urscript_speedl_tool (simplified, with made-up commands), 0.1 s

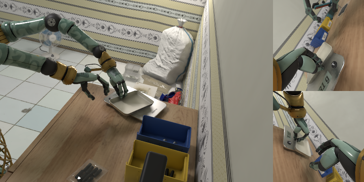R -59 520 800, 49 87 3, 84 -48 24, 36, tips 13 15 104, 18 63 106, 3 64 106. L 23 585 911, 34 93 -12, -61 32 73, 0, tips 13 -34 104, 18 -45 105, 3 -44 106. Camera 621, 8 52 85, 99 -15 0

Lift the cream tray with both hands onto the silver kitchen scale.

right: speedl(in_tool([-0.037, -0.078, -0.098, 0.00, 0.00, 0.00]), a=5)
right: rq_move(140)
right: set_thumb([0.000, 0.000, 0.000])
right: set_index([0.000, 0.000, 0.000])
right: set_middle([0.000, 0.000, 0.000])
left: speedl(in_tool([-0.041, -0.020, 0.015, -0.06, -0.18, -0.52]), a=5)
left: rq_move(255)
left: set_thumb([0.000, 0.000, 0.000])
left: set_index([0.000, 0.000, 0.000])
left: set_middle([0.000, 0.000, 0.000])
